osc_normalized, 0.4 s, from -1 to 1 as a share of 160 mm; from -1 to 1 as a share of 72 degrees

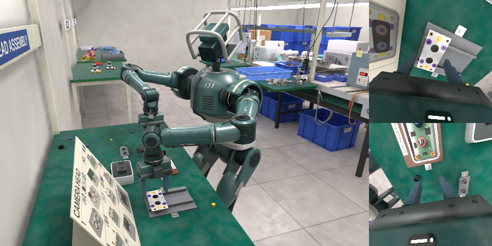R 372 -51 901, 0 -1 -100, 96 -28 0, 45. L 546 270 856, 0 1 -100, -99 16 0, 69. Base. Camera 951 1004 1434, -55 -75 -36, -81 59 0

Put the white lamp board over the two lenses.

[-0.102, -0.559, 0.056, 0.000, -0.002, -0.059, 0.17, -0.020, -0.004, -0.022, 0.002, -0.001, -0.096, -0.26, 0.000, 0.000, 0.000]
